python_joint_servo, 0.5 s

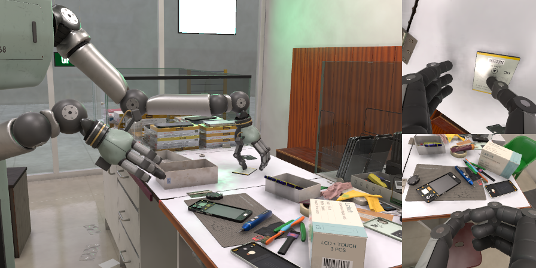R joints 4 6 -10 115 -37 -57 101, 598 -56 149, 72 40 -57, 60 -77 22, 0, tips 0 0 145, 23 11 108, 0 11 108, -23 11 108. L joints 37 14 20 58 7 -81 -38, 676 512 32, 24 11 -96, -96 13 -23, 55, tips 0 38 145, 23 -35 147, 0 -35 146, -23 -35 147. Torso joints 747. Camera 1013 -813 417, -37 91 -20, 92 38 1
right.servo_j([0.069, 0.097, -0.173, 1.999, -0.653, -0.987, 1.756])
right.gripper.move(0.000)
right.move_thumb(0.000, 0.000, 0.145)
right.move_index(0.023, 0.011, 0.108)
right.move_middle(0.000, 0.011, 0.108)
right.move_ring(-0.023, 0.011, 0.108)
left.servo_j([0.638, 0.243, 0.355, 1.004, 0.119, -1.407, -0.665])
left.gripper.move(0.055)
left.move_thumb(0.000, 0.038, 0.145)
left.move_index(0.023, -0.035, 0.147)
left.move_middle(0.000, -0.035, 0.146)
left.move_ring(-0.023, -0.035, 0.147)
torso.move(0.747)

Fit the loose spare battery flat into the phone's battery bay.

right.move_ring(-0.023, 0.011, 0.109)
left.servo_j([0.699, 0.284, 0.333, 0.948, 0.115, -1.557, -0.664])
left.gripper.move(0.053)
left.move_thumb(0.000, 0.037, 0.145)
